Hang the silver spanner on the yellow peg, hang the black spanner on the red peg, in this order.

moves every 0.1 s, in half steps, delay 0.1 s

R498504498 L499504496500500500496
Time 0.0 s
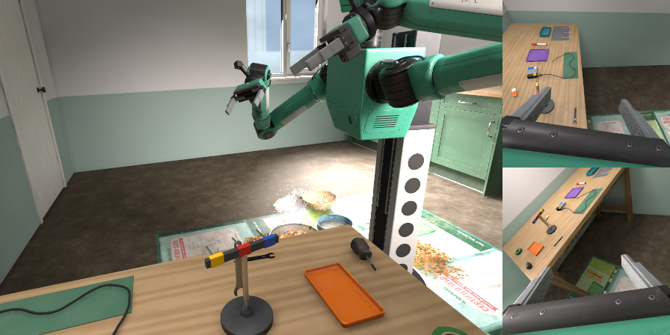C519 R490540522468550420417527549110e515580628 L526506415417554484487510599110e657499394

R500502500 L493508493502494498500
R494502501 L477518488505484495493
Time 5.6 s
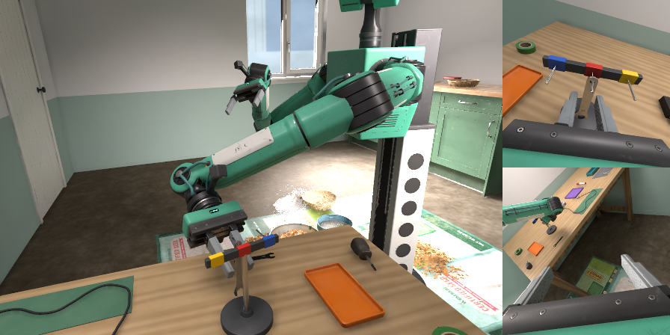C519 R490540522468550420417527550110e515580629 L495584357548542423415499447025e552523397

L498506498500500500482
hold
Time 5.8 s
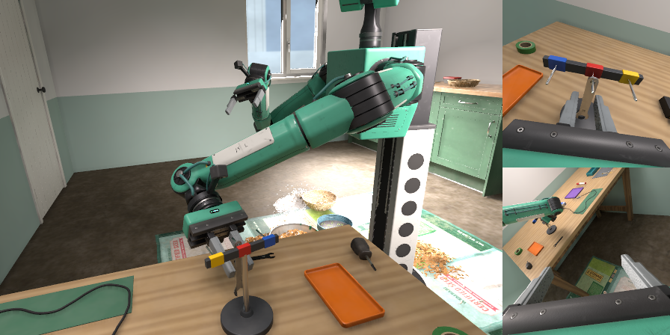C519 R490540522468550420417527550110e515580628 L495584357548542423415499447014e552523397

hold
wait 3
L496502501
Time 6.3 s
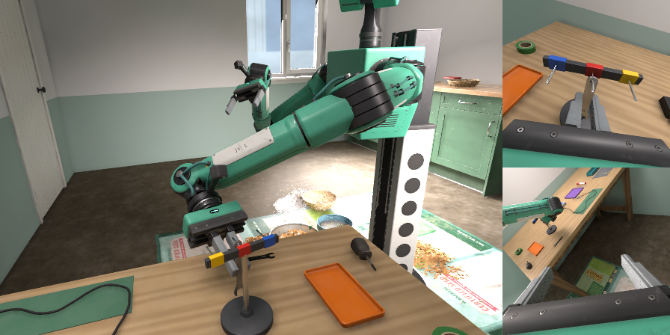C519 R490540522468550420417527550110e515580628 L495584357548542423415499447013e552523397

L493500505
L488500514
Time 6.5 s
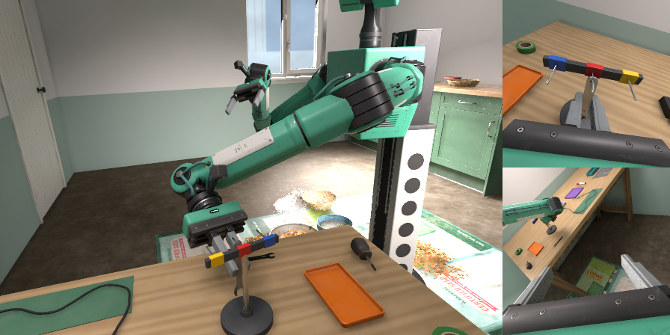C519 R490540522468550420417527550110e515580628 L495584358548542423415499447013e552523397

L484502521
L482502524
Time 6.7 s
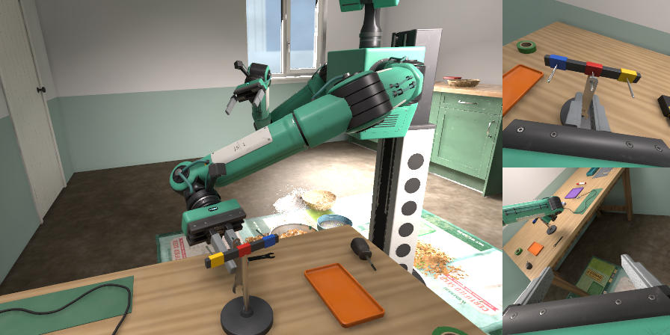C519 R490540522468550420417527550110e515580628 L494584360547542423415499447013e551523398

L482502522
L476502513e479492516
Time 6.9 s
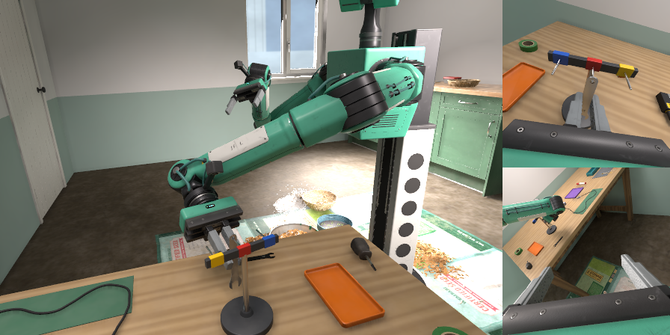C519 R490540522468550420417527550110e515580628 L492583362547542423415499447013e549523400

L467502500500502500500e472494522
L454502484
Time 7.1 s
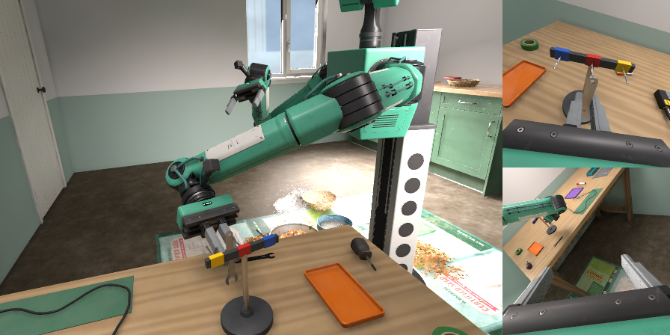C519 R490540522468550420417527550110e515580628 L489583364547542423415499447013e546523402

L452506472500504500500
L467508465
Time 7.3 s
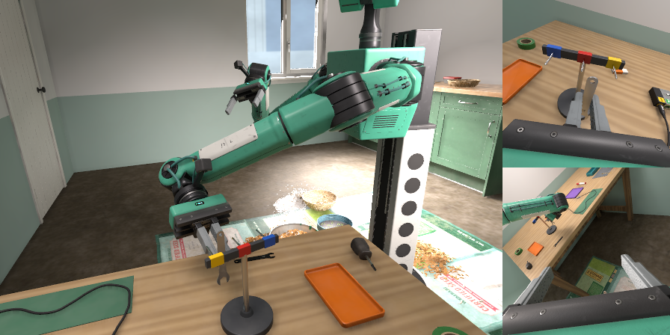C519 R490540522468550420417527550110e515580628 L485583362547542423415499448013e542524405

L483506465
L496504476
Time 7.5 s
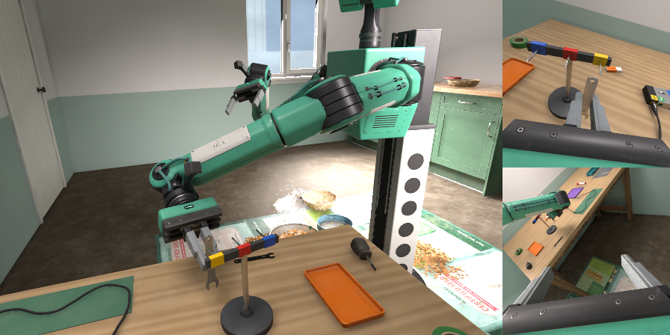C519 R490540522468550420417527550110e515580628 L482583358546542422414499449013e541525406

hold
hold
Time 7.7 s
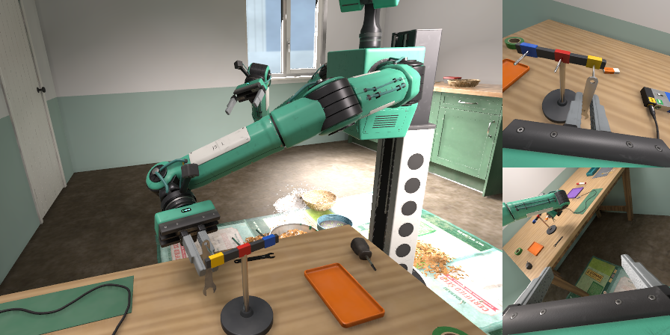C519 R490540522468550420417527550110e515580628 L482583356546542422414499449013e541525406

hold
L497506496502500500500
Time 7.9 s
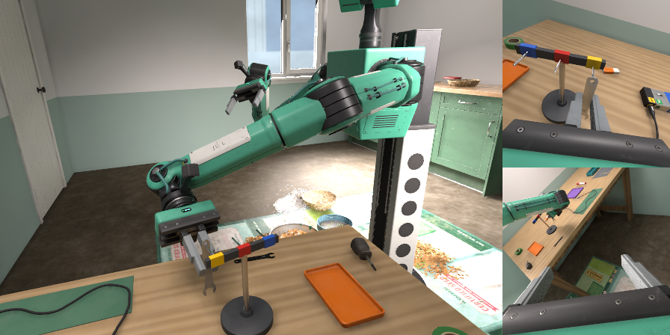C519 R490540522468550420417527550110e515580628 L482583357546542422414499449013e541525406

L499506494
L500506492502498500500
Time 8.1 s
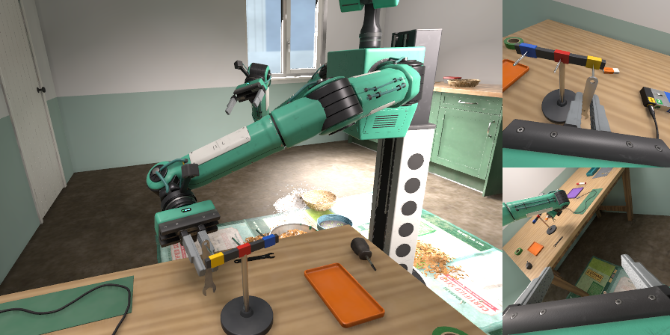C519 R490540522468550420417527550110e515580628 L482583356546543422414499449013e541525406

L502506489
L502506487
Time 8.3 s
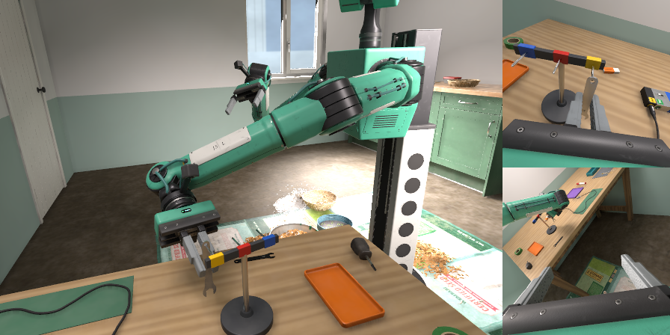C519 R490540522468550420417527550110e515580628 L482583356546543423414500448013e541526406

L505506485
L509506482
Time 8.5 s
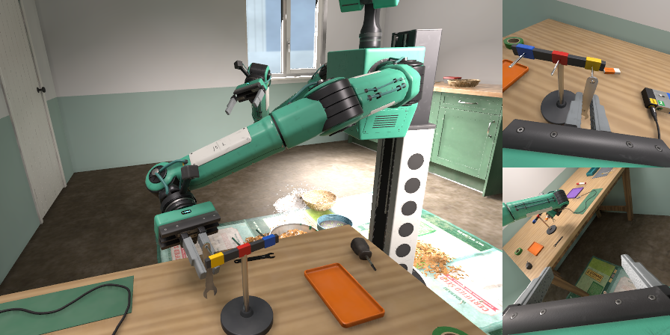C519 R490540522468550420417527550110e515580628 L483584354547543423414500448013e542526406

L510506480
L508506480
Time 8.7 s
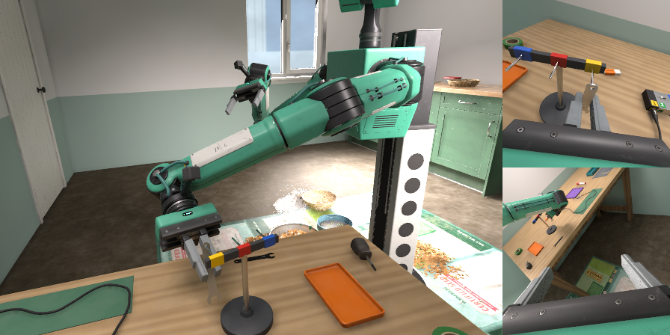C519 R490540522468550420417527550110e515580628 L484584353546543423414500448013e543526405

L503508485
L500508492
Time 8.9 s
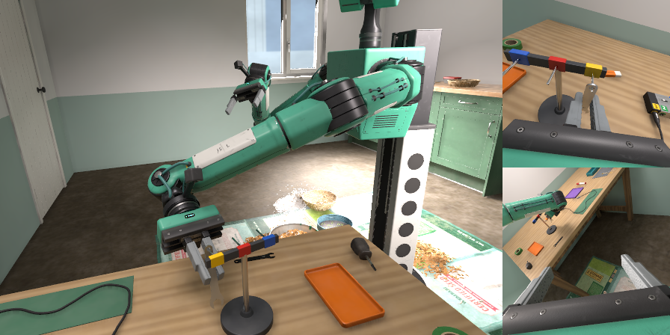C519 R490540522468550420417527550110e515580628 L485584351547543423414500448013e543526404

hold
hold
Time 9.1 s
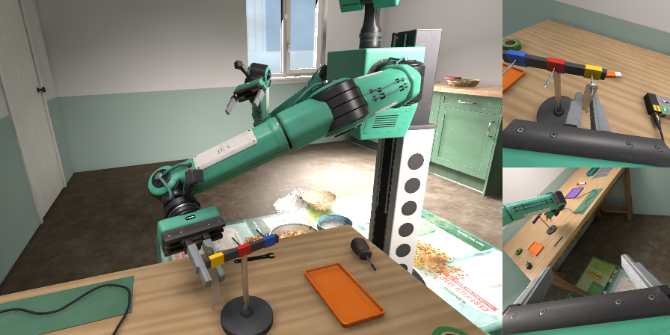C519 R490540523468550420417527550110e515580628 L485584351547543423414500448013e544526404

L498504498505500503500
L498504498509500504500
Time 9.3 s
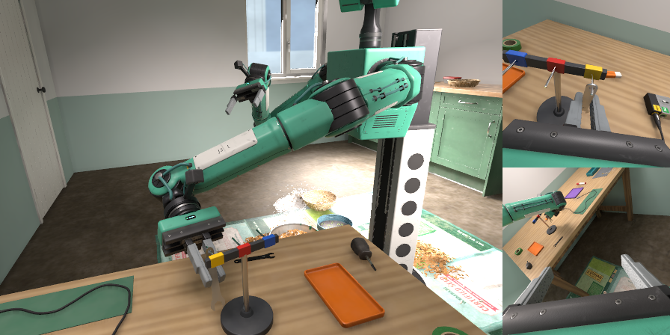C519 R490540522468550420417527550110e515580628 L485584351546544423414500448013e544526404

L498504498511500506500
L498506498511500506500
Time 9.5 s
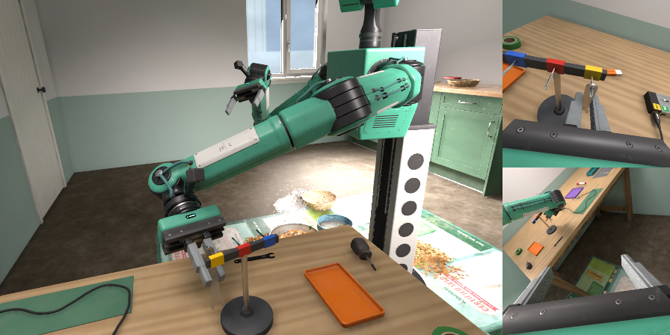C519 R490540522468550420417527550110e515580628 L485584351545548425414500448013e545525403

L499506496509498504500
L499506496509498504500
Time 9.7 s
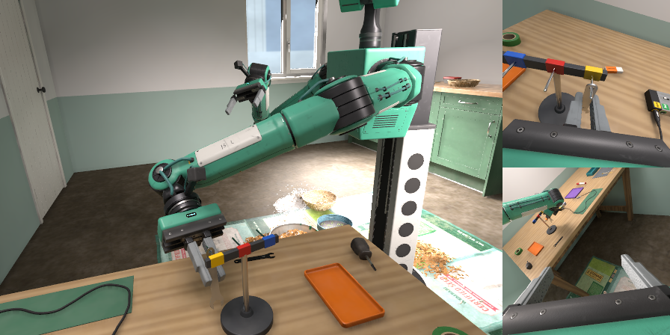C519 R490540522468550420417527550110e515580628 L485584351545552427415500448013e546524402

L498506498509500506500
L498506498509500506500
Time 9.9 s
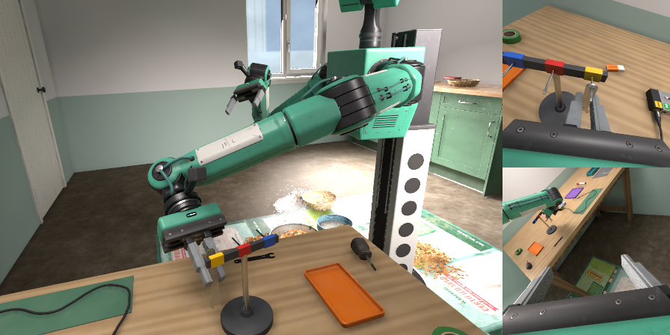C519 R490540522468550420417527550110e515580628 L485584351544555429415500448013e547524401

L498506498511500506500
L498508498509500504500
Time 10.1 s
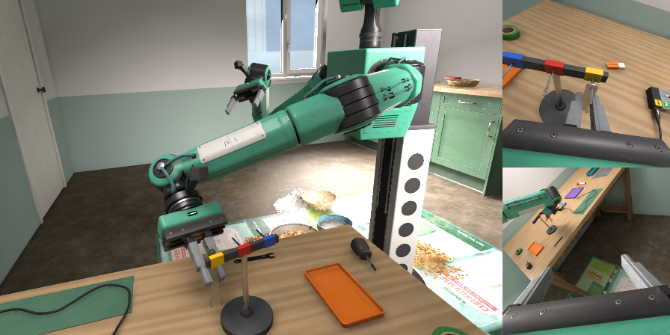C519 R490540522468550420417527550110e515580628 L485584351542559431415500448013e548524400

L498506498507500503500
hold
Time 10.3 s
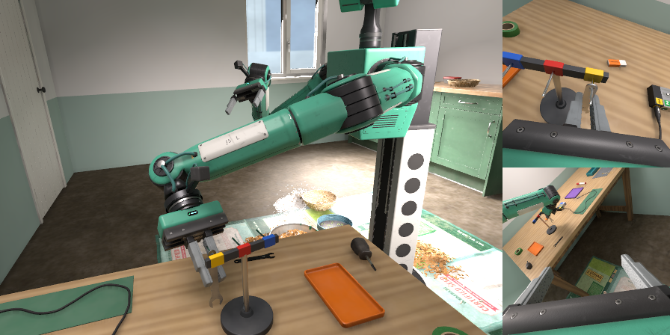C519 R490540522468550420417527550110e515580628 L485585351542561432415500448013e549523400

L497504496
hold
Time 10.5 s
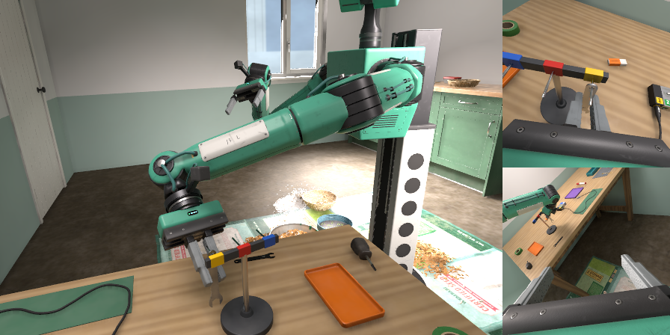C519 R490540522468550420417527550110e515580628 L485585351542561433415500448013e549523400

L498506498500500500517
hold
hold
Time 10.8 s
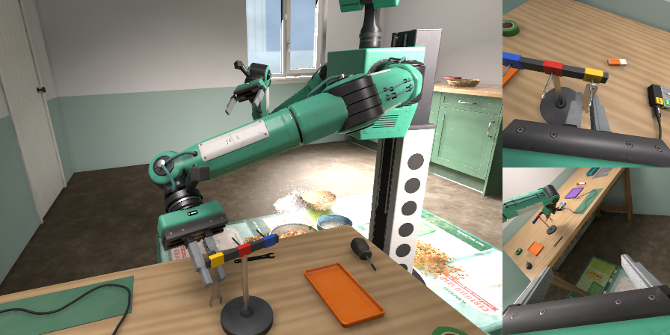C519 R490540522468550420417527550110e515580628 L485585351541561433415500448029e549523400

hold
L496502501
Re501500506 L485496519e487484508
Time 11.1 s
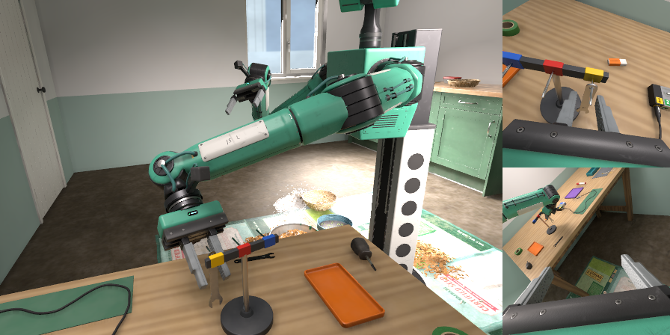C519 R490540522468550420417527550110e515580628 L485585351541561433415500448030e549523400

L473490540502502498500
L477490549509508494500
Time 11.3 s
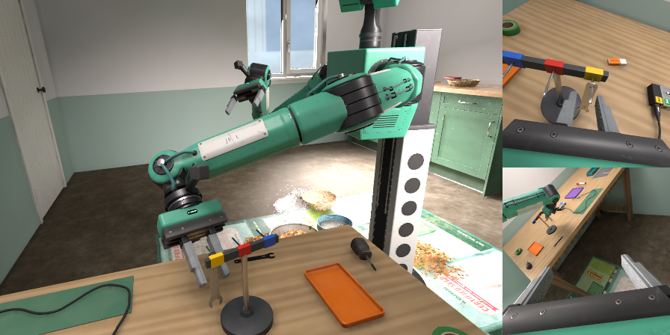C519 R490540522468550420417527550110e515580628 L483584354541561433415500448030e547522402

L490498545519514490500
L502506532526518487500
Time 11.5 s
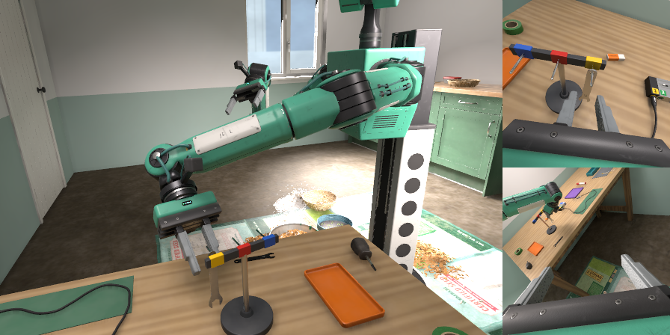C519 R490540523468550420417527550110e515580628 L481582359540563434413505451030e547521401

L509512525528522487500
L510514522528524487500
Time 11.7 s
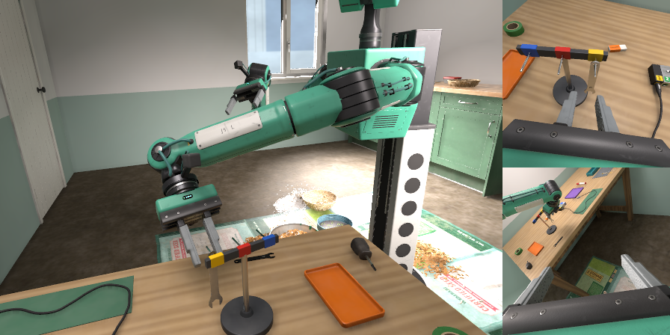C519 R490540522468550420417527550110e515580628 L482583363539567437410513458030e549520399

L512514520528524487500
L512514520526524487500
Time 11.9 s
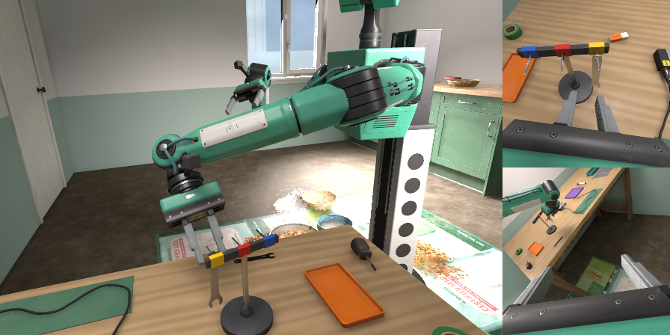C519 R490540522468550420417527550110e515580628 L483584365537572441407522469030e552519397

L510514521526524489500
L510512522526526489500
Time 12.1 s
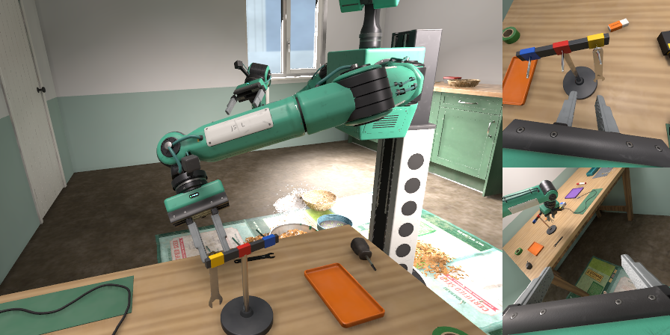C519 R490540522468550420417527550110e515580628 L485585368535575444406528479030e555519396

L512512522527526491503
L512512522527526491500
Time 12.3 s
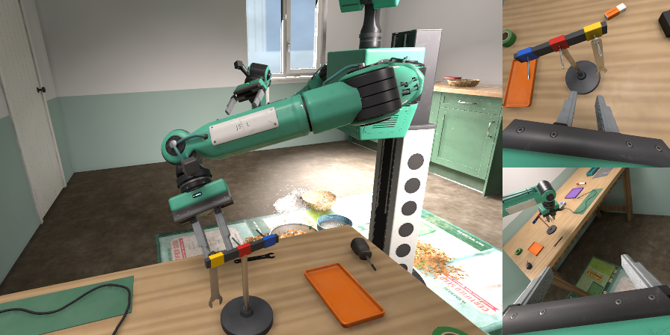C519 R490540522468550420417527550110e515580628 L486585370533579449406533492030e558519394

L512512520525528491500e522486488
Re501498508 L510512522525528491500e522488488
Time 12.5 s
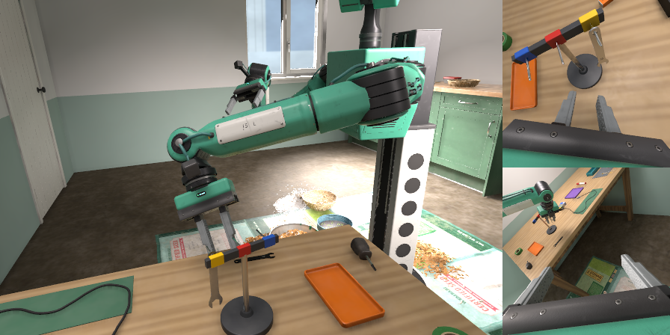C519 R490540522468550420417527550110e515581628 L488586373531583453407537504033e560518392

L510512522525528493500
L510512522525530493500
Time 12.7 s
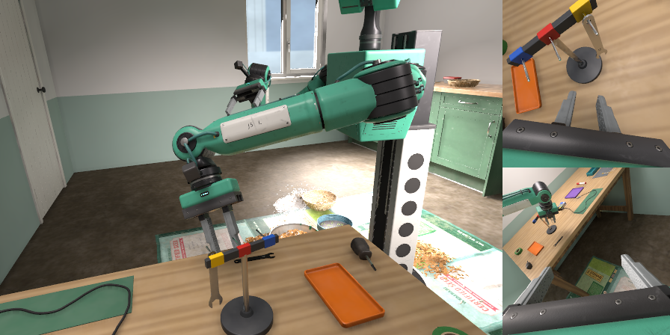C519 R490540522468550420417527550110e515580628 L489587376528586458409538517033e563518391

L512514520523530494500
L510512522522530496500
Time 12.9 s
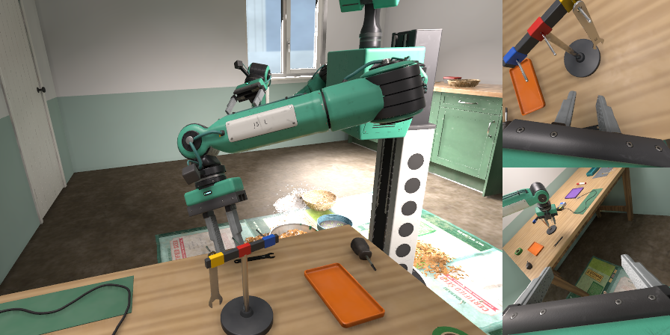C519 R490540522468550420417527550110e515580628 L490588378526589463413538531033e566518390

L510512522522530498500
L512512522524532498500
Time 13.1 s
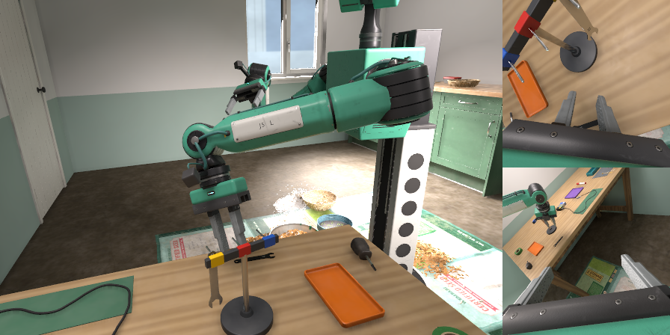C519 R490540522468550420417527550110e515580628 L491589381523592467417536543033e569518388

L512512522522532498500
L510512522522532498500
